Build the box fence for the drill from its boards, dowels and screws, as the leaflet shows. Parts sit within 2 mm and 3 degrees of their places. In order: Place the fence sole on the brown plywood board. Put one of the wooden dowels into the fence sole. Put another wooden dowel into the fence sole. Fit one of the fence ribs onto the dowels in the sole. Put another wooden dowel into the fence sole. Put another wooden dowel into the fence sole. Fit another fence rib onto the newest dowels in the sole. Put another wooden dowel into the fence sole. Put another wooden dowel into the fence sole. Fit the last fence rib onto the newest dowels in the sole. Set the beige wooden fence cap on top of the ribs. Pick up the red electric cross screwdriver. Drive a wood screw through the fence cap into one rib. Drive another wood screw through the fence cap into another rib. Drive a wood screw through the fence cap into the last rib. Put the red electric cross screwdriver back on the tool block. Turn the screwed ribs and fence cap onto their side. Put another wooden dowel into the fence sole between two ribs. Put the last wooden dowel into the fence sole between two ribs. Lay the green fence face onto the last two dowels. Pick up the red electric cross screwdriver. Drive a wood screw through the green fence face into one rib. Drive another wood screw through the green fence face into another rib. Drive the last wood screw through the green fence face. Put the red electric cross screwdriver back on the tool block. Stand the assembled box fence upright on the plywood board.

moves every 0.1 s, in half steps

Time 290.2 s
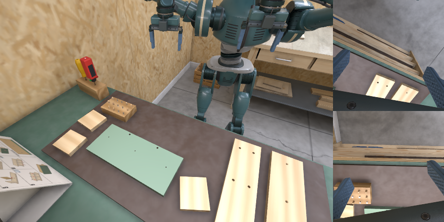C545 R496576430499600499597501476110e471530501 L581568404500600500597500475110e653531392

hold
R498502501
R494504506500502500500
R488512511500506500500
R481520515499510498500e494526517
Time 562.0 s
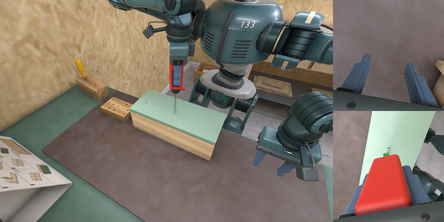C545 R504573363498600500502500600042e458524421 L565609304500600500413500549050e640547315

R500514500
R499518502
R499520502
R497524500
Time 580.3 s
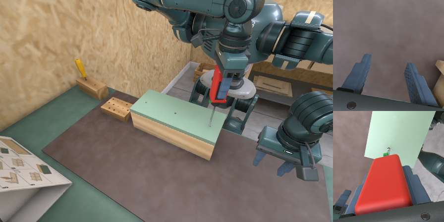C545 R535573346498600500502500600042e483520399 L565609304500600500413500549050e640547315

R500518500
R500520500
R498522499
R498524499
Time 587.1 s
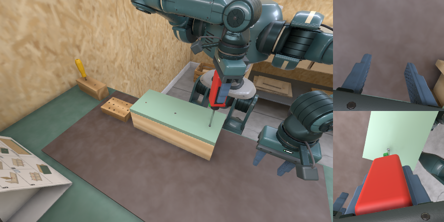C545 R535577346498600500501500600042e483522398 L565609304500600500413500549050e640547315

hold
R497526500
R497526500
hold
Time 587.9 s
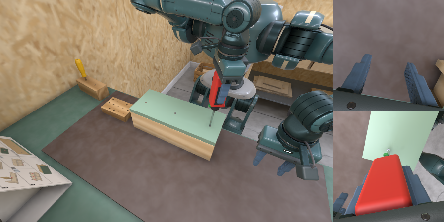C545 R535578346498600500500500600042e482522398 L565609304500600500413500549050e640547315

hold
hold
hold
hold
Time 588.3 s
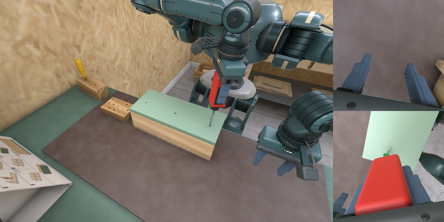C545 R535578346498600500500500600042e482522398 L565609304500600500413500549050e640547315

hold
hold
hold
R497526498
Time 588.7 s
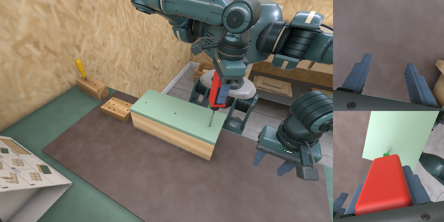C545 R535578346498600500500500600042e482522398 L565609304500600500413500549050e640547315

hold
hold
hold
hold
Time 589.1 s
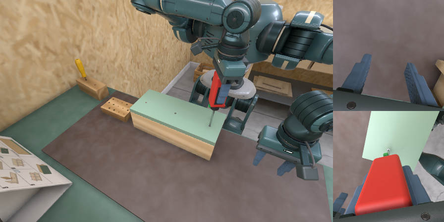C545 R535578346498600500500500600042e482522398 L565608304500600500413500549050e640547315

hold
hold
hold
hold
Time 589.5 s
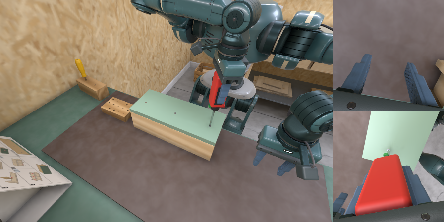C545 R535578346498600500500500600042e482522398 L565609304500600500413500549050e640547315

R497520500 L497506510506500509500
R497512500 L492510527513500522500
R498498499 L488514553523500542500
R496482499 L484516578531500558500
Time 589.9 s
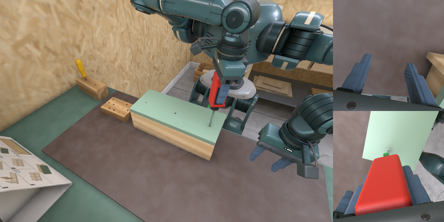C545 R535578346499600500501500600042e482522398 L564610308489599507413487548050e647550318

R483464510500498500500 L483516592535500566500
R466456522499494502500 L483514597539500569500
R439472542500488500500 L484512595539500569500
R417490555500484500500 L487508588537500568500
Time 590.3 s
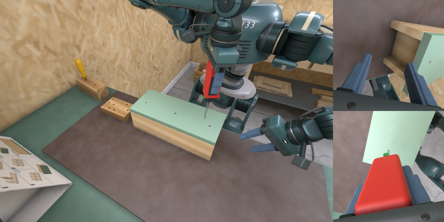C545 R530571349498600499499501600042e476519404 L561613328446578531432438538050e664557331

R413498557500482500500 L488506576535500561500
R421498553502484501500 L491506566529498554500
R427500548503484500500 L495506561526498549500
R422500551501484498500 L497506560527500548500
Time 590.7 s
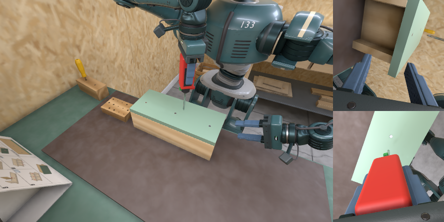C545 R511571362498600500485500599042e462522418 L558615345419535546469406517050e668558335

R410500557500482500500 L496504559527500548500
R399498565500482500500 L497502548522498541500
R397498568502480501500 L499500532513498530500
R396498569502478501500e462524604 L500500517507498518500
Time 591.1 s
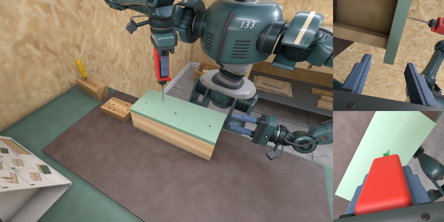C545 R490571375499600499472501596042e450527437 L558615355413503549497400501050e662563329

R396500569502478501500
R393498570500480500500 L499500502
R393498570500480500500
R393498570500478500500
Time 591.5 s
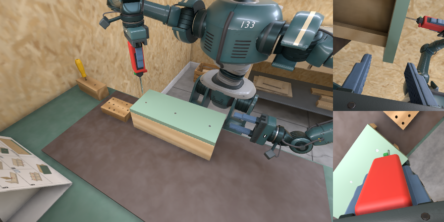C545 R467571390499600499457501590042e445534459 L558615356412500548500400499050e661563329

R394498568502478501500
R394498568502480501500
R394498568500480500500
R394498568500478500500e512520561
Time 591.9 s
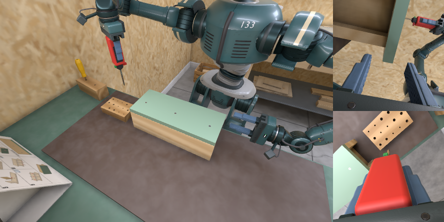C545 R445571405499600499444501583042e446542476 L558615356412500548500400500050e661563329

R391498569500478503500e513512550
R393498567500480503500
R391498569500480500500
R393498567500478500500
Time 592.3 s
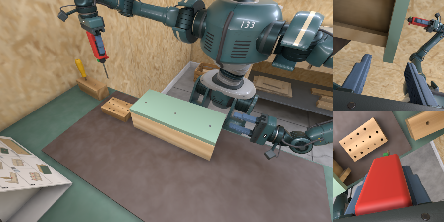C545 R422571420499600499431501573042e448545485 L558615356412500548500400500050e661563329

R393498567499478502500
R403508563500482503500
R417524555502484501500
R436542539502488501500
